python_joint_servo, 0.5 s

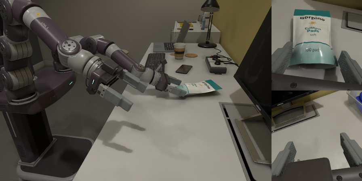R joints 25 29 -7 99 -72 -13 67, 637 -402 200, 87 -17 -46, -21 -98 -3, 94. L joints -24 66 5 48 91 -35 101, 772 8 40, 89 22 -40, 21 -97 -8, 94. Torso joints 471. Camera 740 -862 448, -19 88 -44, 98 20 -3
right.servo_j([0.429, 0.506, -0.115, 1.731, -1.257, -0.219, 1.173])
right.gripper.move(0.094)
left.servo_j([-0.423, 1.152, 0.081, 0.831, 1.585, -0.606, 1.769])
left.gripper.move(0.094)
torso.move(0.471)

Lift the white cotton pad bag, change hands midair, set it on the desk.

right.servo_j([0.495, 0.538, -0.189, 1.684, -1.674, -0.266, 1.569])
left.servo_j([-0.572, 0.997, 0.188, 0.988, 1.570, -0.772, 1.929])
